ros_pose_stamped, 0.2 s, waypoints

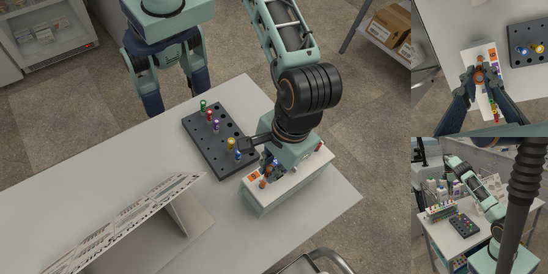R 697 -91 204, 0 0 -100, -100 -2 0, 14. Base. Camera 839 -354 792, -43 28 -86, 54 84 0
pose: {position: {x: 0.6971, y: -0.0906, z: 0.2045}, orientation: {x: 0.714, y: -0.700, z: 0.001, w: 0.000}}
gripper: {position: 0.0141}
base: {forward: 0.0000, left: 0.0000, turn_left: 0.000}

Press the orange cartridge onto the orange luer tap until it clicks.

pose: {position: {x: 0.6971, y: -0.0907, z: 0.2044}, orientation: {x: 0.715, y: -0.699, z: 0.001, w: 0.001}}
gripper: {position: 0.0000}
base: {forward: 0.0001, left: 0.0000, turn_left: 0.000}
